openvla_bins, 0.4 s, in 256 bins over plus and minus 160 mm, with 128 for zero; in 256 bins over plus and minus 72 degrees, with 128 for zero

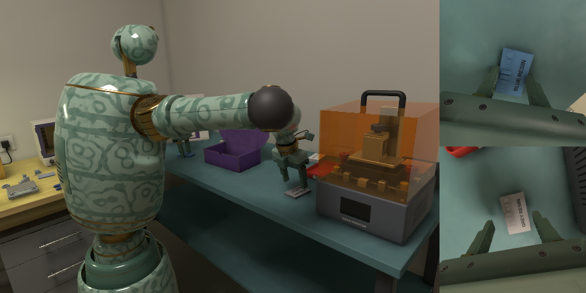R 250 115 925, 28 87 41, 56 20 -80, 68. L -174 34 1418, 19 96 23, -47 29 -83, 47. Base. Camera 435, -7 -96 -28

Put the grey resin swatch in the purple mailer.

128 128 128 128 128 128 158 138 79 102 126 101 119 96 128 128 128
